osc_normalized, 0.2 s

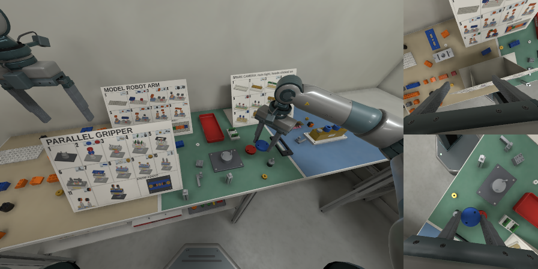R 537 -266 128, 0 0 -100, 76 65 0, 57. L 499 439 309, 0 0 -100, 6 -100 0, 128. Base. Head 0 46. Camera 136 0 606, 69 0 -72, 0 -100 0

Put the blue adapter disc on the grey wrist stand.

[-0.009, 0.343, 0.003, 0.000, 0.001, 0.006, 0.27, 0.000, 0.002, -0.001, 0.000, 0.000, 0.000, -1.00, 0.000, 0.000, 0.000, 0.000, 0.000]
